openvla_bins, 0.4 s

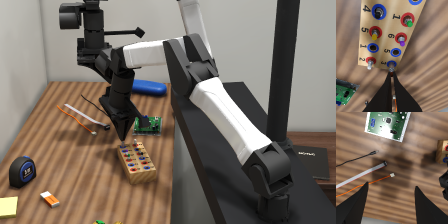R -168 -108 1650, -2 91 41, 13 41 -90, 75. L -126 69 1557, -19 76 62, -80 24 -54, 4. Camera 784, 0 -91 -42

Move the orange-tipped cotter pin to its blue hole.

128 128 128 128 128 128 255 128 133 131 129 126 128 0
